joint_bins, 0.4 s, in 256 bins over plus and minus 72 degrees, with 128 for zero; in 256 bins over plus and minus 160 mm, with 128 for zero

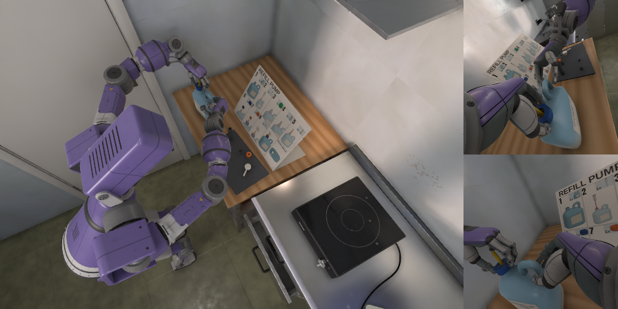R joints 102 -12 -82 58 -135 26 -84, 563 352 948, -14 86 -50, 99 17 1, 22, tips 15 28 125, 21 65 126, 4 65 125, -12 66 122. L joints 134 68 -106 57 130 -76 -70, 545 458 970, 0 0 -100, -58 81 0, 38, tips 16 -20 124, 24 -73 125, 7 -73 125, -11 -43 56. Torso joints 372. Base. Camera 321 -403 1870, 18 43 -88, 88 -47 -5

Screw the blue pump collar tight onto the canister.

128 128 128 128 128 128 128 59 128 128 128 128 128 128 128 128 128 128 128 128 138 146 124 167 91 159 204 128 128 132 128 128 125 128 128 125 128 129 129 132 128 128 128 128
